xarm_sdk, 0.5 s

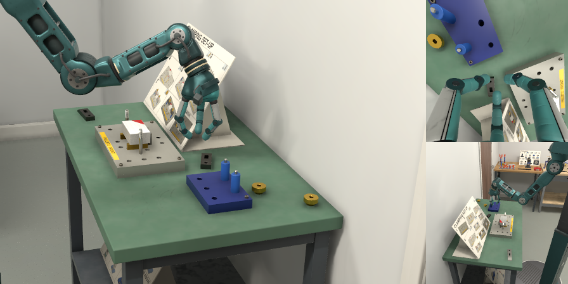R 546 121 123, -4 0 -100, -96 28 4, 31, tips 0 -24 152, 20 12 152, -21 12 152. Base. Camera 1054 -1467 787, -26 89 -38, 95 30 3
arm.set_servo_cartesian([546.2, 121.4, 123.5, 177.8, -0.8, -106.5])
arm.set_gripper_position(177)
arm.move_thumb(0.0, -23.7, 151.7)
arm.move_index(20.3, 11.7, 151.6)
arm.move_middle(-20.8, 12.0, 151.7)
base.move(0.0, 0.0, 0.0)

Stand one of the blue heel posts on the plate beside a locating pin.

arm.set_servo_cartesian([628.4, 82.4, 111.7, 180.2, -0.1, -103.5])
arm.set_gripper_position(183)
arm.move_thumb(0.0, -24.2, 152.9)
arm.move_index(20.8, 12.4, 152.8)
arm.move_middle(-21.2, 11.7, 152.7)
base.move(0.2, 0.0, 0.0)
